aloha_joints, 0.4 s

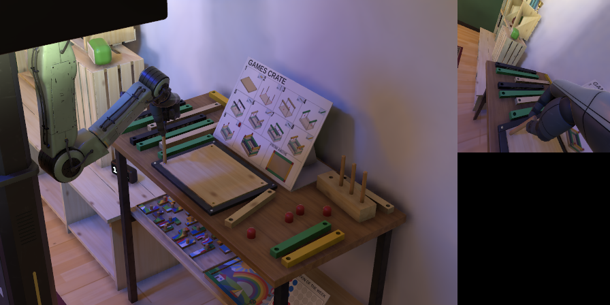R joints -5 -10 129 22 -87 -34, 445 123 144, 3 1 -100, 72 69 3, 0, tips 18 43 149, 23 69 151, 8 54 84, -14 51 75. Torso joints 745. Base. Camera -605 -1615 1289, 51 68 -52, 80 -60 0
[-0.082, -0.176, 2.258, 0.392, -1.521, -0.595, 0.00, 0.018, 0.043, 0.149, 0.023, 0.069, 0.151, 0.008, 0.054, 0.084, -0.014, 0.051, 0.075, 0.745, 0.000, 0.000, 0.000]

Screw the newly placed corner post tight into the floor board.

[-0.082, -0.176, 2.258, 0.392, -1.521, -0.594, 0.05, 0.020, 0.039, 0.149, 0.021, 0.073, 0.151, 0.008, 0.054, 0.084, -0.014, 0.051, 0.074, 0.745, 0.000, 0.000, 0.000]
